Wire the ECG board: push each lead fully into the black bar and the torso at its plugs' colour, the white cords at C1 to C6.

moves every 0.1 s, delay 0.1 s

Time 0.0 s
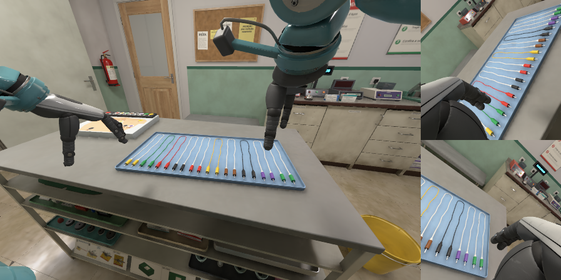C528 R534526315500600500554500584096t515488623i521606624m504606625e573496245 L433541325500600500446500416096t515512623i521394624m504394625e375544282 E531528

hold
Lm500502500
Li498500500m500519499
Li496500500m500544485
Li495500500m501555462
Lm502541456
Li498500500m502518469
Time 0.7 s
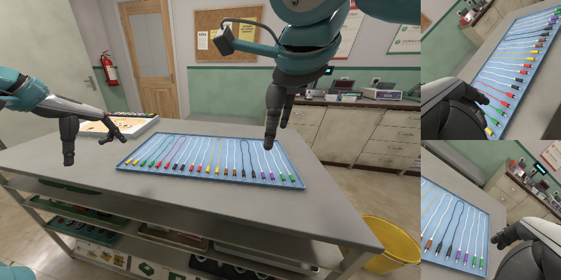C528 R534526315500600500554500584096t515488623i521606624m504606625e573496245 L433541325500600500446500416076t515512623i517395624m505447599e375544282 E531528

Lm501504487
Lm500501494
Lm500500495
Rm500498500
Ri498500500m500481499
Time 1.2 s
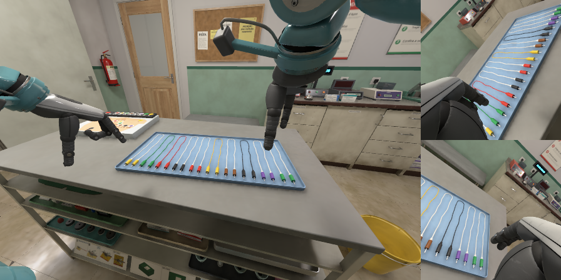C528 R534526315500600500554500584096t515488623i521606624m504606625e573496245 L433541325500600500446500416072t515512623i516395624m506456575e375544282 E531528

Ri496500500m500456485
Ri495500500m501445462
Rm502459456
Ri498500500m502482469
Rm501496487
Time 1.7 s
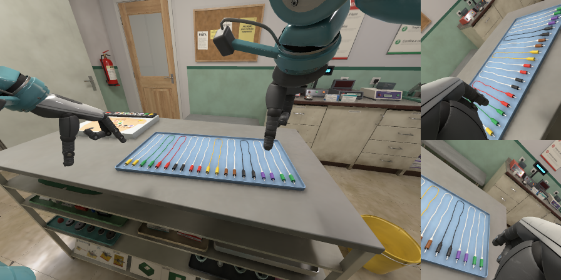C528 R534526315500600500554500584072t515488623i516604624m505545585e573496245 L433541325500600500446500416072t515512623i516394624m506456574e375544282 E531528

Rm500499494
Rm500500495
E490505
E464517
E432532
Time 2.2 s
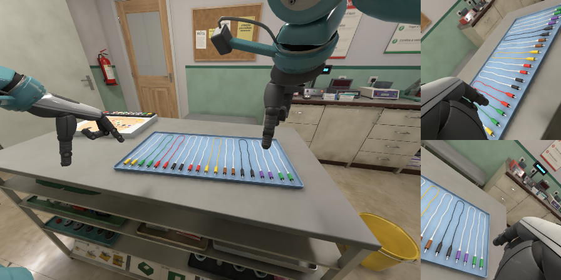C528 R533525315500600500553500585072t515488623i516605624m506544575e573496246 L432541325500600500447500415072t515512623i516394624m506456574e374544281 E531528

E407544
E401547
E415540
E446526
hold
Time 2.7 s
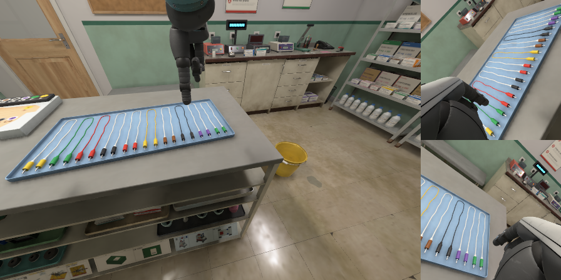C541 R490521323500600500508500600072t515488623i516605624m506544574e557491280 L396536286500600500492500400072t515512623i516394624m506456574e364539221 E503541

hold
hold
hold
hold
hold
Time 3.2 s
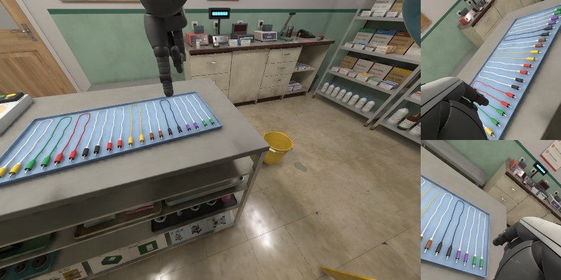C543 R485520323500600500503500600072t515488623i516605624m506544574e554490284 L393536281500600500497500400072t515512623i516394624m506456574e365539213 E500543

R500499500 L500499500
R500494499e497506505 L500494499e498501508
R500485497501500500500e494509509 L500486498501500500500e497499515
R500477498e491506508 L500478498e497491516
R500473498e489501504 L500474499e498482513
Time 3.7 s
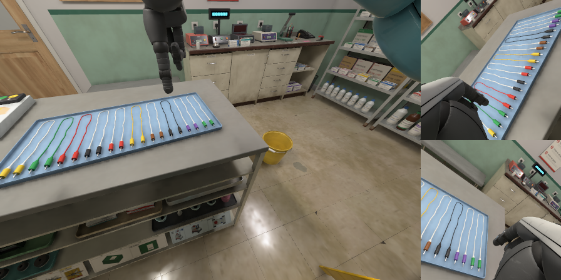C543 R485519324500600500503500600072t515488623i516605624m506544574e552494286 L393535281500600501497501400072t515512623i516394624m506456574e364541218 E500543

R500476500e488500501 L500475500e499479510
R500482503e488502501 L500480502e500482508
R500489503e489505502 L500488502499500500500e501487504
R500496502499500500500e491510503 L500495502e501495504
R500501501e494510501 Le500502503
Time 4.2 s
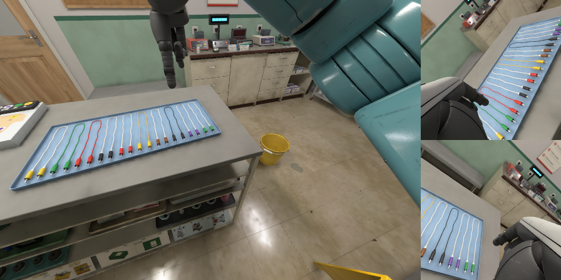C543 R485520331500600500503500600072t515488623i516605624m506544574e547508294 L393536288500600500497500400072t515512623i516394624m506456574e364545229 E500543

hold
hold
hold
hold
R504502500500496500500t500503501i500497501e509500502
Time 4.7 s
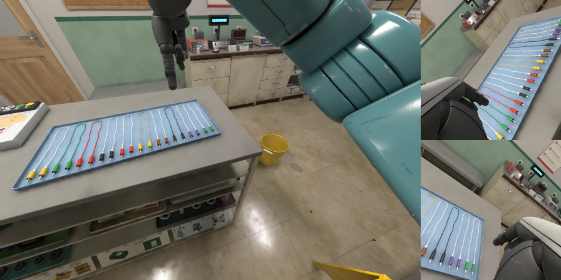C543 R485521331500600500503500600072t515488623i516605624m506544574e545511295 L393536288500600500497500400072t515512623i516394624m506456574e364545230 E500543

R510504499500491500500t500507502i500493502m500500498e522499504
R517506497500487500500t500504501i500496501m500499500e534497504
R522507497500483500500t500505501i500496501m500500501e543498503
R526508495500478500500t500509502i500492502m500500499e550500501
R530511495500474500500t500504500i500495500m500500501e551510501
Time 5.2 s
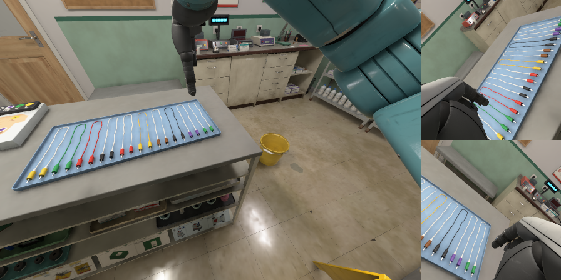C543 R492524330500600500481500598062t515494625i516599626m506543574e558510296 L393536288500600500497500400072t515512623i516394624m506456574e364545230 E500543

R532512495499472500500t500507499e549518500
R533512495499472500500t500506499i500495499m500500501e544524499
R533512495499473500500t499508499i499491499
R532511496500473500500t500501500i500497500
R532511495500473500500t500508500i500492500m500500498
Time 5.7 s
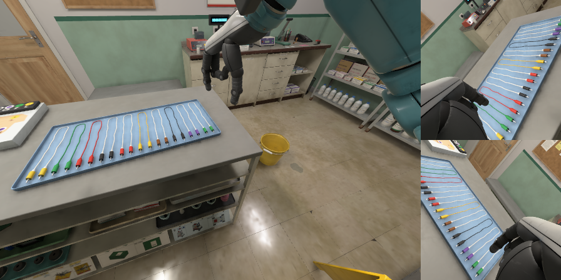C543 R509530326500600500436500576045t515506624i515587625m506543574e583519295 L393536288500600500497500400072t515512623i516394624m506456574e364545230 E500543

R532512495499472500500t500503500i500497500m500501500
R532512496499472499500t500509500i500491500m500500501
R532512496500473499500t500510500i500489500m500500501
R531511495500474500500t500510500i500488500
R529511496499475500500t500509500i500488500
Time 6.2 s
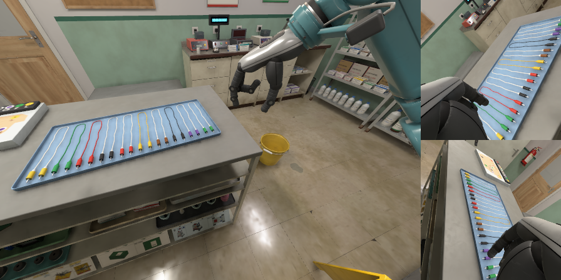C543 R526536323500600501407500536029t515516625i515576626m506544574e597532291 L393536288500600500497500400072t515512623i516394624m506456574e364545230 E500543

R525509497499479499500t500509500i500494500
R519507497500483499500t500509500i500494500
R513505498500488499500t500502499i500494499
R509503499500493500500t501507498i501488497m500500497
R504502500500497500500t500500499i500499500m500500499
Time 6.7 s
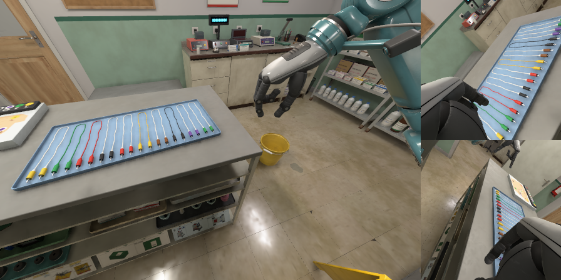C543 R537540322500600501400500505013t515526624i516564625m506544574e602537288 L393536288500600500497500400072t515512623i516394624m506456574e364545230 E500543

Rt500506499i500497499
Rt499498501i499505501m500500502
Rt500500501i500499500m500500501
Rt501505499i501494499m500500498
Rt500502500i500499500m500500501
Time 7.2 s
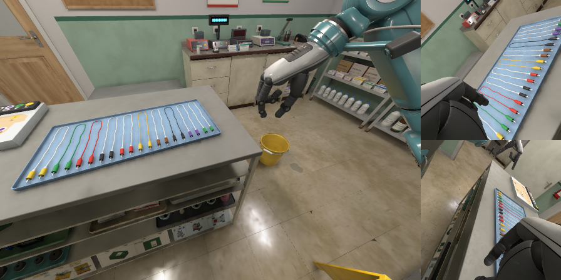C543 R537540321500600501400500503009t515528624i516562625m506543574e602538288 L393536288500600500497500400072t515512623i516394624m506456574e364545230 E500543

Rt500499501i499504501m500500501 L501500501500501500500
L503501503500502499500
L505501505501503498500
L506501507501504496500e500504503
L508501509502506495500e501505507
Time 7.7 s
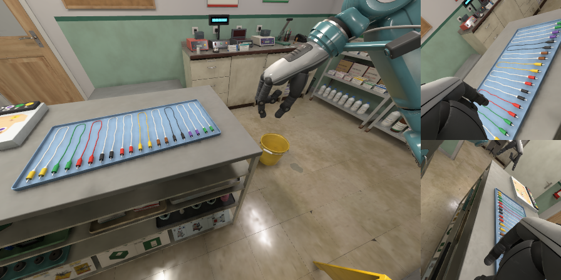C543 R537540321500600501400500503010t515528625i515564625m506544574e602538288 L394536290502600501494501400072t515512623i516394624m506456574e364545230 E500543

L510501511502507495500e501505508
L513501513503508494500e501504506
L515500514503509493500e501505508
L517500515503510492500e501506510
R500500500 L519499517504511491500e502504512
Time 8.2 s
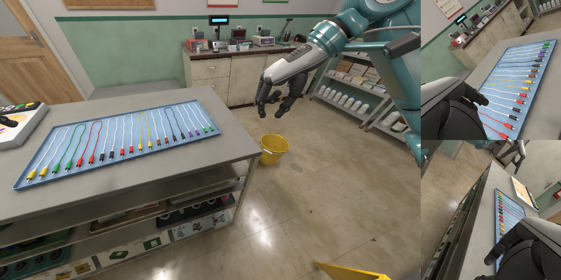C543 R537540322500600501400500503010t515528625i515564625m506544574e602538288 L401537296513599503480506402072t515512623i516394624m506456574e365547234 E500543

L521497518505512491500e502505512
L523496518505512490500e502505513
L525496517505512489500e503506515
L528495516504513489500e504506518
L530493515504514488500e505506521
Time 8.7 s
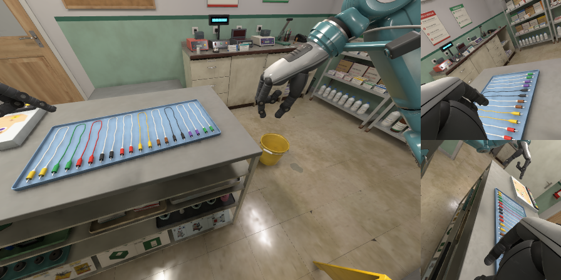C543 R537540321500600501400500503010t515528625i515564625m506544574e602538288 L413535304530595505463517409072t515512623i516394624m506456574e366549241 E500543

L533491513503515487500e506505523
L534491512502516487500e506504523
L535490511502516489500e508503526
L536494510503516492500e511503530
L539499511504518497500e514503535
